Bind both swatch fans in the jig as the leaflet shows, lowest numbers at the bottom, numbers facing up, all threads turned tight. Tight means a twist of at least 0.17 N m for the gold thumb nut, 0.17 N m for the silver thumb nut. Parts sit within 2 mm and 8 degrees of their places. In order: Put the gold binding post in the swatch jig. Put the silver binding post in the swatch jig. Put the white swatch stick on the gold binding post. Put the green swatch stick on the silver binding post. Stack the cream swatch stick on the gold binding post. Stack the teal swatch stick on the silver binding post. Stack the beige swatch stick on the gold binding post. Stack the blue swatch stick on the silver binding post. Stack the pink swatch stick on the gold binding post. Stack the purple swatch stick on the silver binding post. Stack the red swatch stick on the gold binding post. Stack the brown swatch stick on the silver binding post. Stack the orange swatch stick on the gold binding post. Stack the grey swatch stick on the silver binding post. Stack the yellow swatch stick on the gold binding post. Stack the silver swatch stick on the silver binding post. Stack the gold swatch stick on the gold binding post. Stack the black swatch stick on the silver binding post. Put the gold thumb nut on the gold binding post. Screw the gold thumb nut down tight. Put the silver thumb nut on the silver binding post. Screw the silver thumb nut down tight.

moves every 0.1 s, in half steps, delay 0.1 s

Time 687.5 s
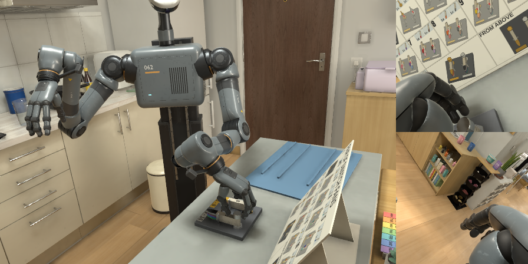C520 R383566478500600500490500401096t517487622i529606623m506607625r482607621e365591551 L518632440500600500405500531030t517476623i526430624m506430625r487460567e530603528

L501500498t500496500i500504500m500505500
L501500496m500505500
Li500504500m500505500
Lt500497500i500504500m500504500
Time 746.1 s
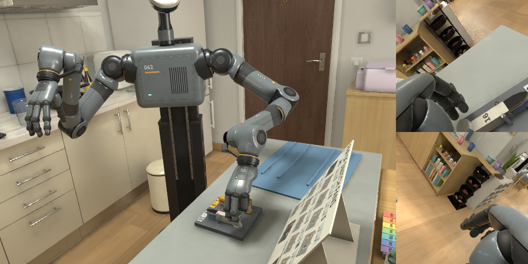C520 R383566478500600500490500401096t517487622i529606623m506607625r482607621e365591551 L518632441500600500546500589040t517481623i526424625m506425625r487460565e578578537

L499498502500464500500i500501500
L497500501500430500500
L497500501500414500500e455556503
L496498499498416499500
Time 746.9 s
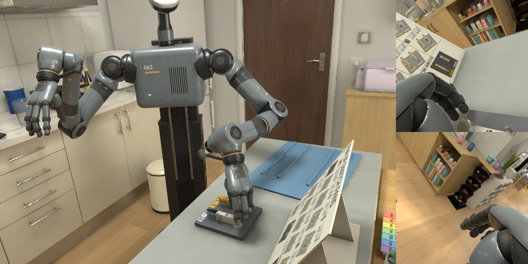C520 R383566477500600500490500401096t517487622i529606623m506607625r482607621e365591551 L518632440500600500481500598039t517481623i526425625m506425624r487460566e568591538

hold
L499502497t500498500i500503500m500502500
L499504497t500496500i500505500m500504500
L501504498m500504500
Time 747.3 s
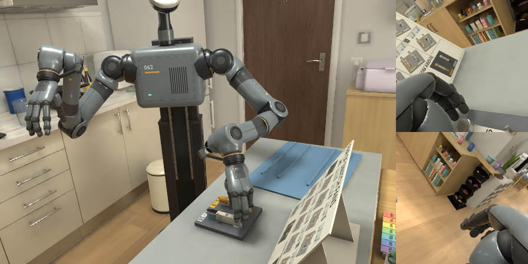C520 R383566478500600500490500401096t517487622i529606623m506607625r482607621e365591551 L518633440500600500481500598037t517480623i526427625m506426624r487460566e568591538

L500502500t500497500i500505500m500504500
Lt500497500i500505500m500504500
Li500505500m500504500
L500500500t500497500i500505500m500504500
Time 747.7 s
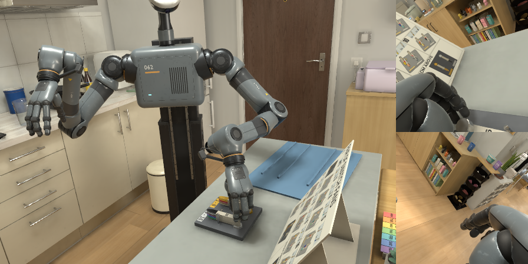C520 R383566478500600500490500401096t517487622i529606623m506607625r482607621e365591551 L518633440500600500482500598027t517476623i525433625m506432624r487460566e568591537

L500502500t500497500i500505500m500504500
Li499505500m500504501
Lt500497500i500501499m500502500
Lt500497501i500500499m500499500
Lt500496501
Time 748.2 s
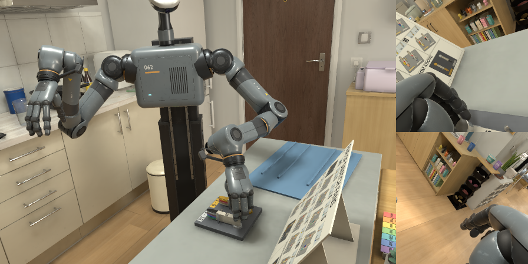C520 R383566478500600500490500401096t517487622i529606623m506607625r482607621e365591551 L518633440500600500482500598020t517473623i525438625m506436625r487460566e568591537

Lt500496500i500499500
Lt500494500
L500500500t500498499m500501499
Lt501485495i499507498m500508497r500500499
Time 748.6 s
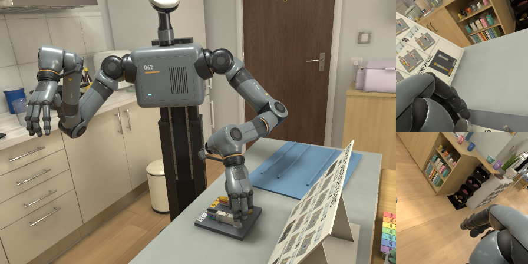C520 R383566478500600500490500401096t517487622i529606623m506607625r482607621e365591551 L518633440500600500482500598018t517469624i525436624m506434625r487460566e568591538

Lt503472488i499515495m500515494r500500497
L500500500500502500500t504464483i498519493m500519492
L502498501500516500500r500500497
L501498503500530500500t504467484m500518492r500500497
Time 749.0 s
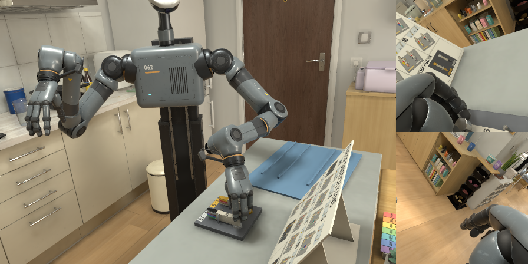C520 R383566478500600500490500401096t517487622i529606623m506607625r482607621e365591551 L518634440500600500482500598013t517466623i525438624m506435624r487460565e568591538

L501498503500536500500
L501498503500536500500r500500497
L502498501500522500500
L502498501500508500500r500499497
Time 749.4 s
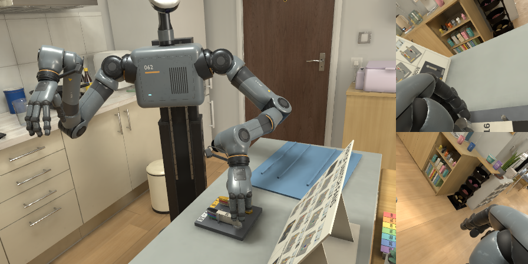C520 R383566477500600500490500401096t517487622i529606623m506607625r482607621e365591551 L518634440500600500506500600012t520465623i525437624m506436624r487460561e572587539

hold
hold
L501498503500514500500t500468484r500499498
L501498503500526500500
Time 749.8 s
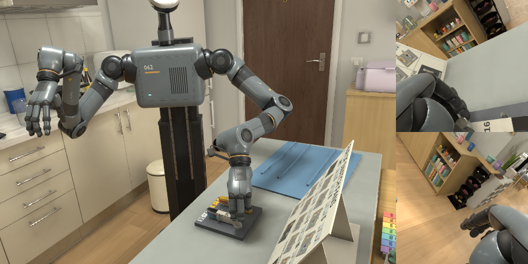C520 R383566477500600500490500401096t517487622i529606623m506607625r482607621e365591551 L518634440500600500509500600012t520465623i525437624m506437624r487459558e573586539

L502498501500520500500
hold
Lt498469485i499518493r500499500
L500498500
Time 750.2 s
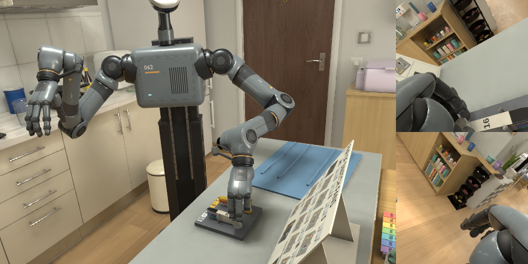C520 R383566478500600500490500401096t517487622i529606623m506607625r482607621e365591551 L518634440500600500521500598011t521465623i525438624m506436624r486458556e575584539

hold
L500498500500498500500t498476490i499514495m500513495
L499498502500488500500t499492497i500505498m500505498
L499498502500476500500t500501500i500499500m500499500
L497498503500476500500t500501500i500499500
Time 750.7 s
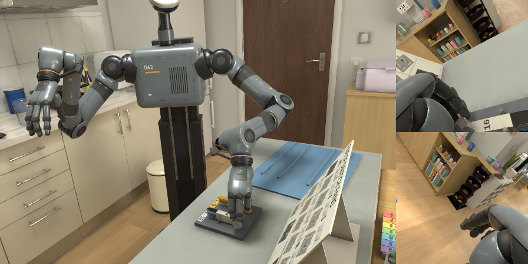C520 R383566478500600500490500401096t517487622i529606623m506607625r482607621e365591551 L518634440500600500517500599012t521465623i525437624m506436624r486457556e574585539

L499498504500484500500t500501500i500499500m500498500
L499498502500492500500t500501500i500498500m500498500
L500496500t500506500i501494500m500495500r500501501
Lt498514500i501488500m500489500r500501505e504492495
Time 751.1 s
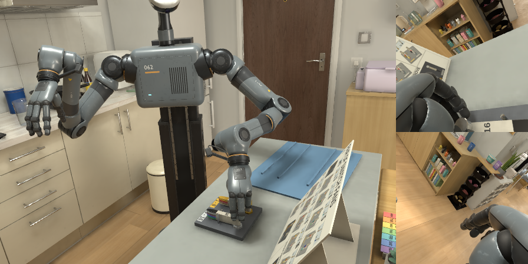C520 R383566478500600500490500401096t517487622i529606623m506607625r482607621e365591551 L518633441500600500503500600018t520468623i525434624m506433625r486457556e572588539

L501494498t497512500i501491500
Li500496500m500495500r500501505
Lm500501500r500501505
Lr500501505
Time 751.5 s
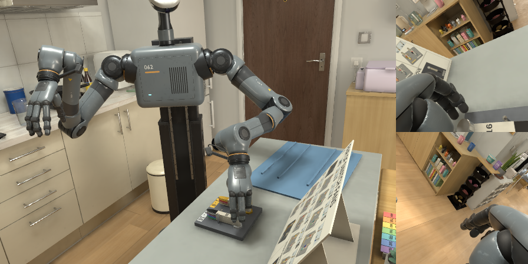C520 R383566478500600500490500401096t517487622i529606623m506607625r482607621e365591551 L518632440500600500503500600040t518481623i526425624m506423625r487459562e572586538

hold
L499496502t499503500i500497500m500497500
L499474502t499507500i501493500m500493500
L503448505500502500500
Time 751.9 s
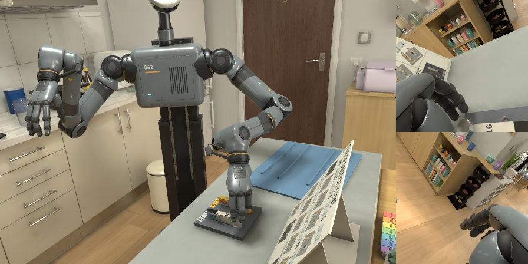C520 R383566478500600500490500401096t517487622i529606623m506607625r482607621e365591551 L518631441500600500503500600042t517483623i526424624m506424625r487459566e573586538

L512432523500510500500
L520428544500520500500m500499500
L524434551501524498500
L522444549501522498500
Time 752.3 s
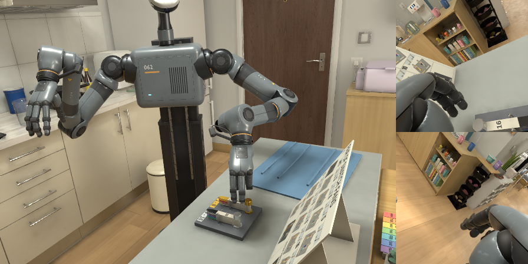C520 R383566477500600500490500401096t517487622i529606623m506607625r482607621e365591551 L521617447500600499513501599053t516488623i527418624m506418625r487459566e579581541

L517458539502518501500
L512470529502514501500
L506484514
hold
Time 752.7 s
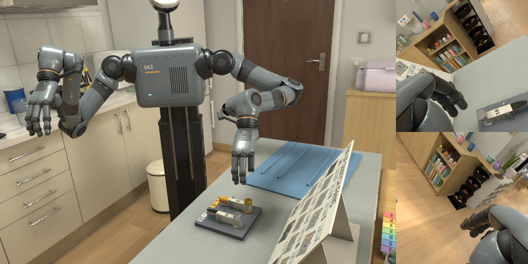C520 R383566478500600500490500401096t517487622i529606623m506607625r482607621e365591551 L524609454500600499524501597053t516488623i527418624m506418625r487459566e586572548

L500500500
hold
hold
L501500503
hold
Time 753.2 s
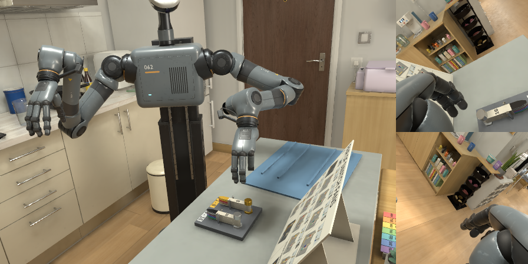C520 R383566478500600500490500401096t517487622i529606623m506607625r482607621e365591551 L524609454500600500525500597053t516488623i527418624m506418625r487459566e586572548

L500500500
hold
hold
hold
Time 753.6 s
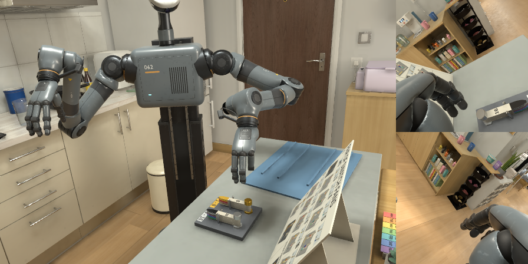C520 R383566478500600500490500401096t517487622i529606623m506607625r482607621e365591551 L524609454500600500525500597053t516488623i527418624m506418625r487459566e586572549

hold
hold
hold
hold
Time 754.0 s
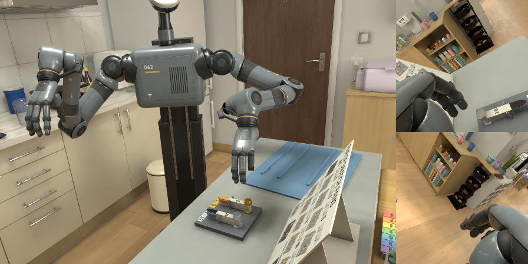C520 R383566478500600500490500401096t517487622i529606623m506607625r482607621e365591551 L524609454500600500525500597053t516488623i527418624m506418625r487459566e586572548

hold
hold
hold
hold
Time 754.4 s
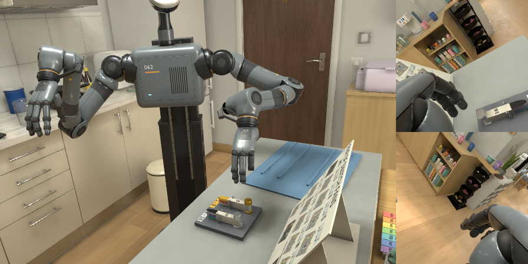C520 R383566478500600500490500401096t517487622i529606623m506607625r482607621e365591551 L524609454500600500525500597053t516488623i527418624m506418625r487459566e586572548

done
